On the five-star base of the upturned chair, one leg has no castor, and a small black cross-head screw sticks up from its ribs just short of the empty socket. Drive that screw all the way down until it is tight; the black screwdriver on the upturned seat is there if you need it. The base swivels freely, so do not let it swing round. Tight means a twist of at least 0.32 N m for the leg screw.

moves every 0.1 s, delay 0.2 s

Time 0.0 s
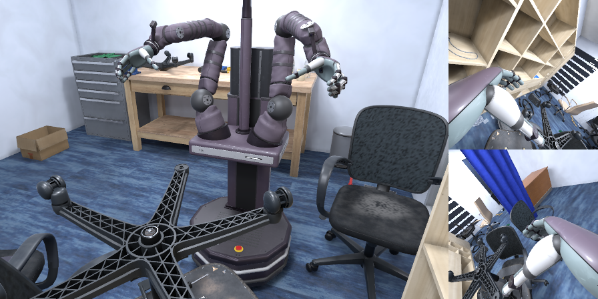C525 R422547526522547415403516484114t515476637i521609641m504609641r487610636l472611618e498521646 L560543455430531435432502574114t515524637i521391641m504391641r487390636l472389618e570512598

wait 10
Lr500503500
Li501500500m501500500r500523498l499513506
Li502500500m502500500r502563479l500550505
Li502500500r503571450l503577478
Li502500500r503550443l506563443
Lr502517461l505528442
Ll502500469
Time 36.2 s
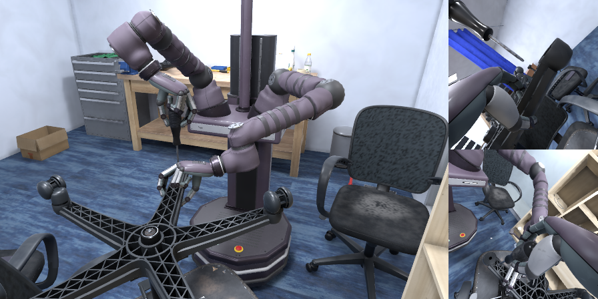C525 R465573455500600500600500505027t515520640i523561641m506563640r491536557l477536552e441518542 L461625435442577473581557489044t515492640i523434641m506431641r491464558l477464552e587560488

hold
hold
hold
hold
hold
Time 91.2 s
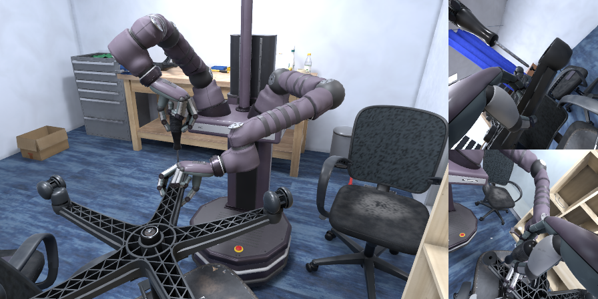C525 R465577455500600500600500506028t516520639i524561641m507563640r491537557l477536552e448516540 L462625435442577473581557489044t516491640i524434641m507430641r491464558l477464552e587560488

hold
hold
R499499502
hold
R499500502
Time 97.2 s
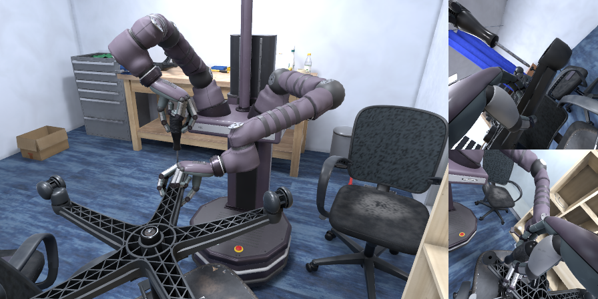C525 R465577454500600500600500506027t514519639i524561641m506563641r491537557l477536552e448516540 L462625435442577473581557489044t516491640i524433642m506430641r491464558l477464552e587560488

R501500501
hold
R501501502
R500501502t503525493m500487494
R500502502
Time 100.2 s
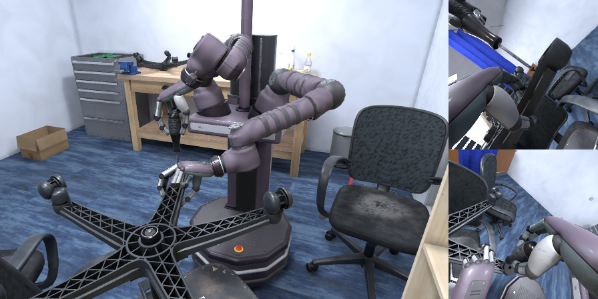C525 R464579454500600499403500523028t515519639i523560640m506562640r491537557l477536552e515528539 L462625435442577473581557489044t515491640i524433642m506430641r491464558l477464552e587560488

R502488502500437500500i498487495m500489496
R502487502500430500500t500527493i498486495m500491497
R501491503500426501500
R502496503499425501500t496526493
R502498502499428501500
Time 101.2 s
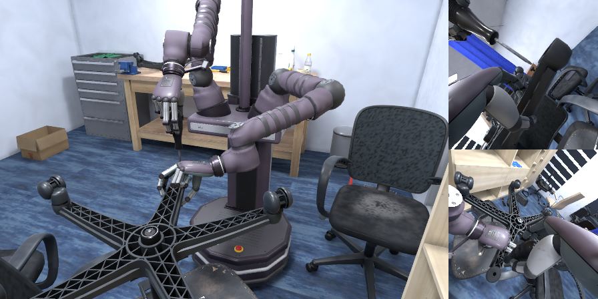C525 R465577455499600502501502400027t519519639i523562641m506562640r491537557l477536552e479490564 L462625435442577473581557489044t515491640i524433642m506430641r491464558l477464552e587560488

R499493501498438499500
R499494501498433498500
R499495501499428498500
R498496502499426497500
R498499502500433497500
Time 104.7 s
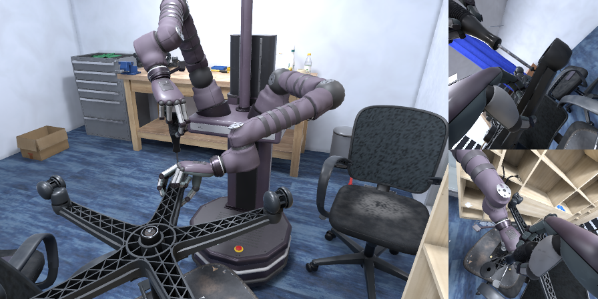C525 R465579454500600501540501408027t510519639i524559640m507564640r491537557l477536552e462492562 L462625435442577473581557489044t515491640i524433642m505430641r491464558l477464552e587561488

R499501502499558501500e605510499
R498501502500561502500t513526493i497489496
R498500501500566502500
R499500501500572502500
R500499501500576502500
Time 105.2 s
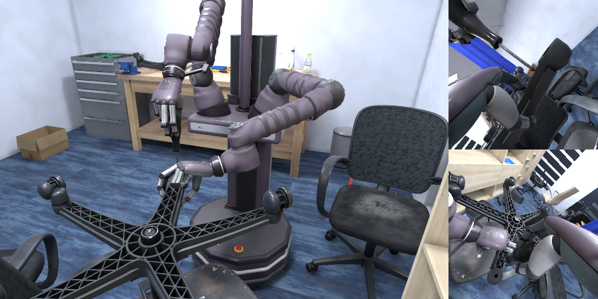C525 R464579454502600500449501414027t512519639i524560640m507563640r491537557l477536552e501496562 L462625435442577473581557489044t515491640i524433642m505430641r491464558l477464552e587561487

R501500501500578502500
R501500501501579502500t512527493i497488496
R500500502501575501500
R499500503501565501500
R499500504501543501500
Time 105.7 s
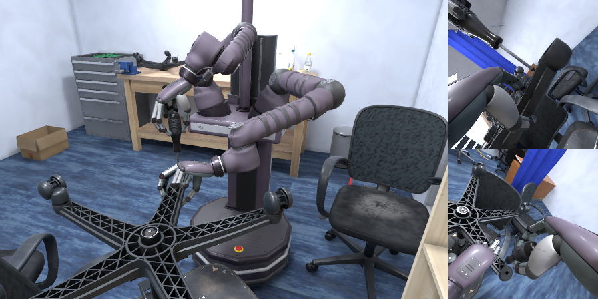C525 R464579453501600499400501493028t514519640i524560641m507563640r491537557l477536552e520523546 L462625435442577473581557489044t515491640i524434642m505430641r491464558l477464552e587561488

R500499503502509501500
R501497503501477500500
R502493502501454500500
R501490502500441500500e518459542
R501487502500432500500t501527493i498486495m499490496
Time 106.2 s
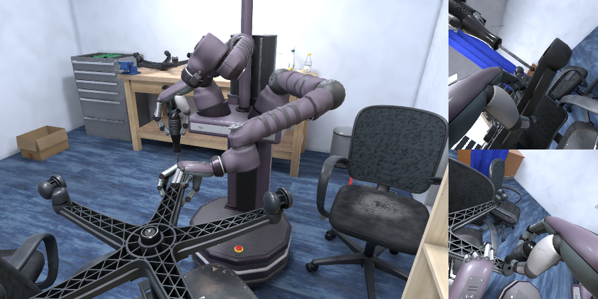C525 R464579454500600500400500503027t522519640i523561641m506561640r491537557l477536552e519525543 L462625435442577473581557489044t515491640i524433642m505430641r491464558l477464552e588561488

R501489502500427500500t496526493
R501494503499425501500
R501497502499426501500t495526493
R502499502498430500500
R502498502498434500500t496526493m501491496
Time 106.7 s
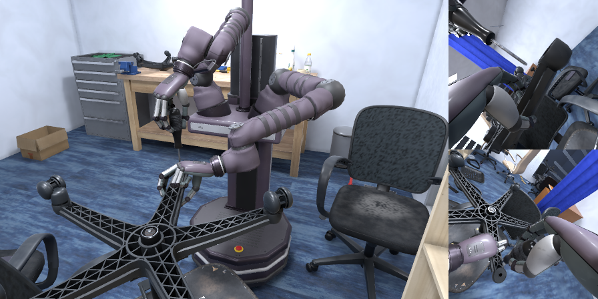C525 R465576454500600502452502412027t522519640i523561641m505561640r491537557l477536552e509500560 L462625435442577473581557489044t515491640i524433642m505430641r491464558l477464552e587561487

R502496502498437499500
R501493502498439500500
R499491501498440499500t498525493e413507492
R499492501498437499500e428520481
R499494501498432498500e442531469
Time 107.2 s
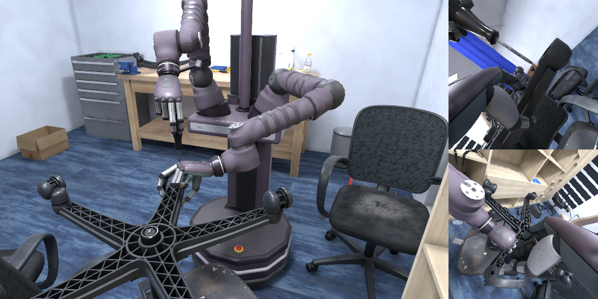C525 R466576454499600502529502404027t518519640i524561641m506562640r491537557l477536552e468491563 L462625435442577473581557489044t515491640i524433642m505430641r491464558l477464552e587561488

R499495501499427498500
R498496501499425497500
R498499502500431497500
R497503503500442497500
R497506503500461498500
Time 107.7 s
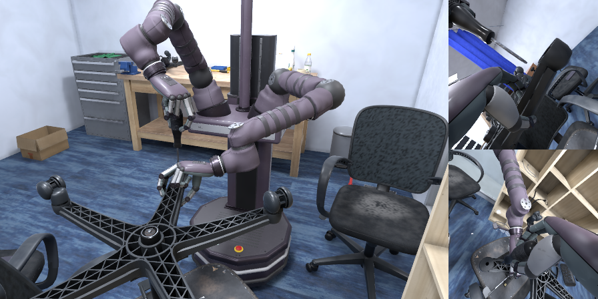C525 R466575454499600500598501480028t517519640i524561641m506563641r491537557l477536552e451506548 L462625435442577473581557489044t515491640i524433642m505430641r491464558l477464552e587561488

R497506503500479499500
R498504502
Rt499525493m500488495
hold
hold
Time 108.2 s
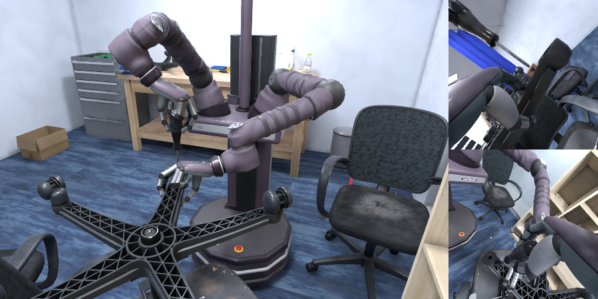C525 R465577455500600499600500506028t516519640i524561641m507563641r491537557l477536552e451515540 L461625435442577473581557489044t515491640i524433642m505430641r491464558l477464552e587561488

hold
hold
hold
R500499502
R500500503t503525493 Li498516495m500517494
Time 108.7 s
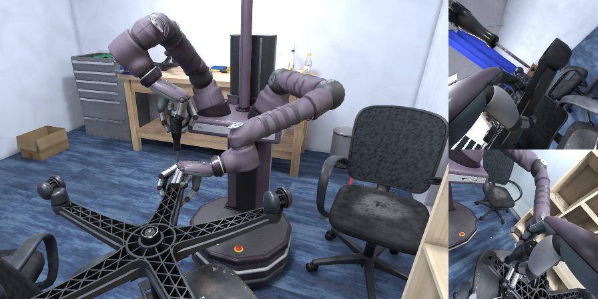C525 R465577454500600500600500506028t514519639i524561641m507563641r491537557l477536552e451516540 L461625435442577473581557489044t515491640i524433642m505430641r491464558l477464552e587561488

hold
R500500502
R500501502
R500502502
R500502502
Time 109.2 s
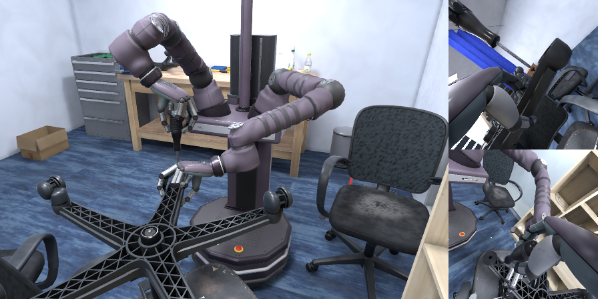C525 R465578455500600500600500506028t515519639i524561641m507563641r491537557l477536552e451515540 L462625435442577473581557489044t515491640i524433642m506430641r491464558l477464552e587561488

R500502501500502500500
R500501501500512500500
R500501501500526500500
R500500501500545500500
R499500500500562500500
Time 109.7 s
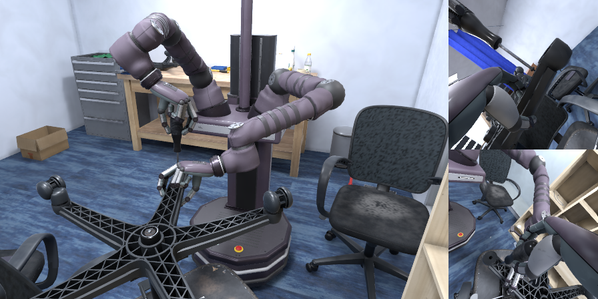C525 R465579455500600500600500494028t514519639i524561641m507563641r491537557l477536552e450512542 L462625435442577473581557489044t515491640i524433642m506430641r491464558l477464552e587560488

R499501500500572500500t506526493e521451548
R497501501499576500500
R497501502499571500500t511526494i497489496m499486495
R497501502499565500500
R498502502499560500500t513526494e578485514
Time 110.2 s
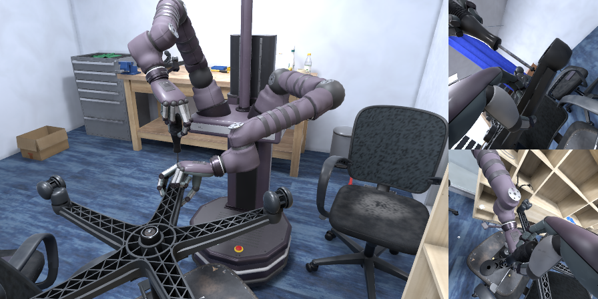C525 R465579454500600501547501411027t509520639i524560640m507564640r491537557l477536552e459494560 L462625435442577473581557489044t515491640i524433642m506430641r491464558l477464552e587561488

R499502501499559501500
R499502501500560501500
R498501501500563502500t513527493
R498500501500567502500
R499500501500571502500
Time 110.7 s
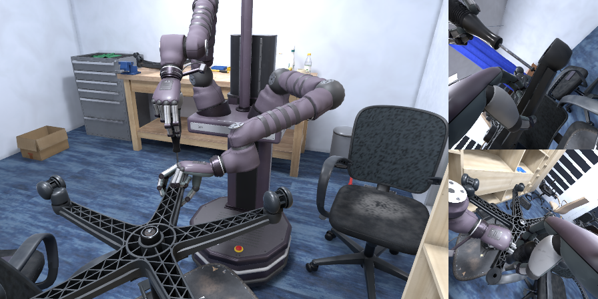C525 R465579454502600501473501404027t511519639i523560640m507563640r491537557l477536552e494493562 L462625435442577473581557489044t515491640i524434642m506430641r491464558l477464552e587561487

R500500501500575502500
R500500501500577502500
R500500502501579502500t512527493i498488495
R500501503501574501500
R500501503501564501500
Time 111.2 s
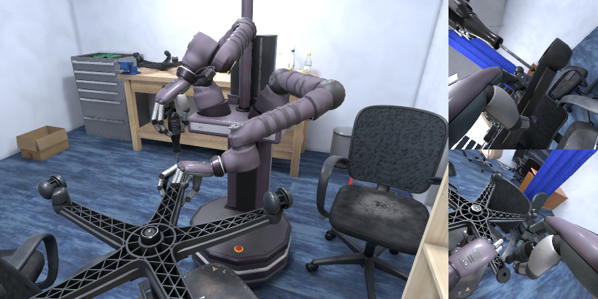C525 R464579453501600499403501474028t513519639i524560641m507563640r491537557l477536552e521520549 L462625435442577473581557489044t515491640i524434642m506430641r491464558l477464552e587561488

R500500503501540501500
R501499503501506501500
R501497503501474500500e515487517
R502493502501452500500
R501490502500440500500
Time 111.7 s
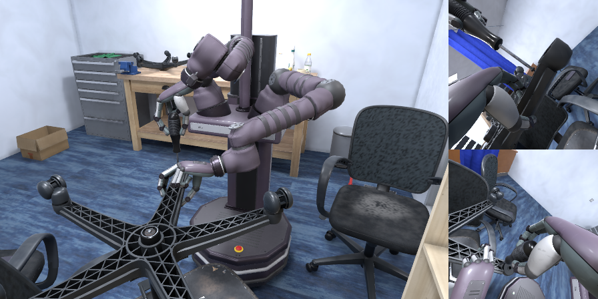C525 R464579454500600499401500516028t518519640i524561640m507562640r491537557l477536552e517528540 L462625435442577473581557489044t515491640i524434642m506430641r491464558l477464552e588560488

R501487502500432500500t501527493i497486495m499490496
R501490503500427500500
R501494503499425501500t496526493m499492496
R502497502499426501500
R502499502498429500500t495526493
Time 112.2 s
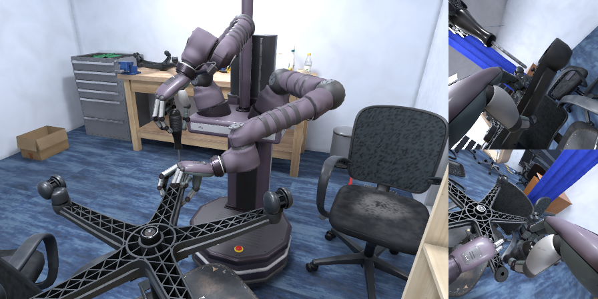C525 R464576454501600502429502430027t524519640i523562641m506560640r491537557l477536552e515506558 L462625435442577473581557489044t515491640i524434642m506430641r491464558l477464552e587561488

R502497501498433500500e391460513
R501495501498436499500
R501492501498439499500
R499491502498439499500t498526493m501489496
R499492502498436499500e430521480
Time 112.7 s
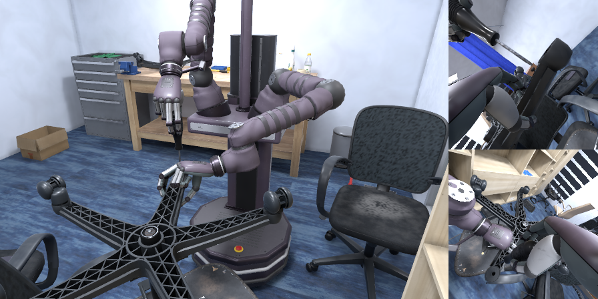C525 R466577454499600503516503401027t519519640i523562641m505562640r491537557l477536552e474490563 L462625435442577473581557489044t515491640i524434642m506430641r491464558l477464552e587561488

R498493502498431498500e444533467
R499495501499426498500e459544454
R498497501499425497500e472553446
R497500502500433497500t499525493i498486495
R496503503500446497500
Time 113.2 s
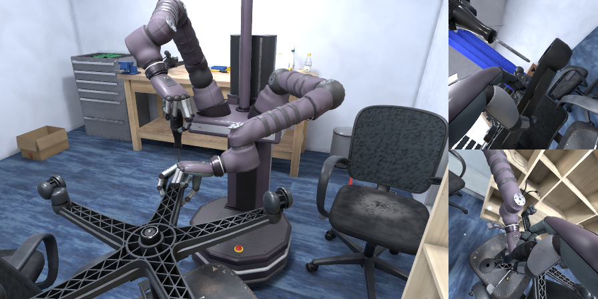C525 R466575454498600500590502457027t517520640i523562641m507563641r491537557l477536552e453502551 L462625435442577473581557489044t515491640i524434642m506430641r491464558l477464552e587560488

R497505503501465498500
R498506502
R499504502
hold
R499499502500500500500
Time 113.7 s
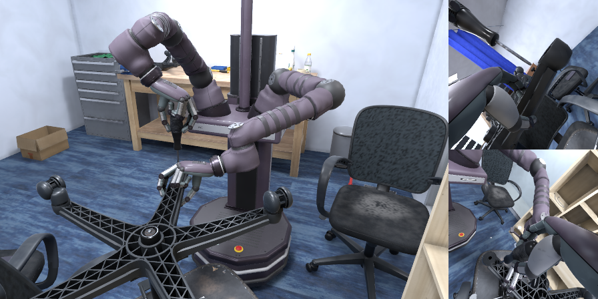C525 R465578454500600500600500506028t516519640i524561641m507563641r491537557l477536552e452515539 L462625435442577473581557489044t515491640i524434642m506430641r491464558l477464552e587560488

hold
hold
R500499502
hold
hold
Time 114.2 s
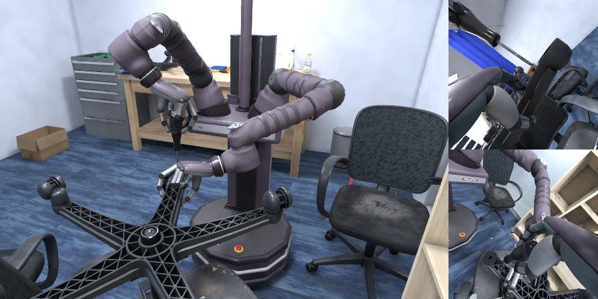C525 R465578455500600500600500506028t516519640i524561641m507563641r491537557l477536552e452515539 L462625435442577473581557489044t515491640i524434642m506430641r491464558l477464552e587560488

hold
R500498499
R501498497
hold
R501499499
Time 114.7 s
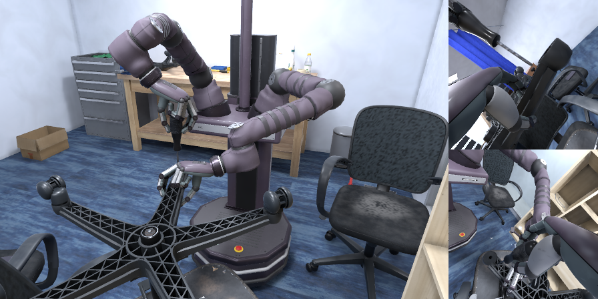C525 R465578454500600500600500506028t516519640i524561641m507563641r491537557l477536552e452516539 L462625435442577473581557489044t515491640i524434642m506430641r491464558l477464552e587560488

hold
hold
hold
hold
hold
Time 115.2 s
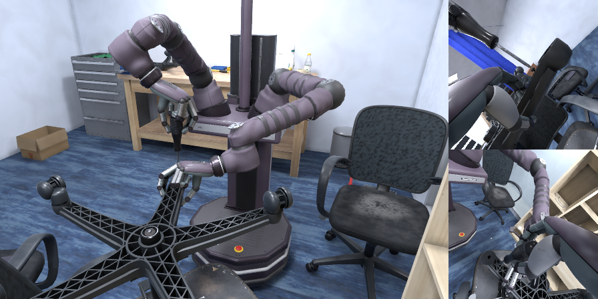C525 R466577453500600500600500506028t516519640i524561641m507563641r491537557l477536552e452517538 L462625435442577473581557489044t515491640i524434642m506430641r491464558l477464552e587560488

Lt500469493
hold
Ri497487496m499487494
hold
hold
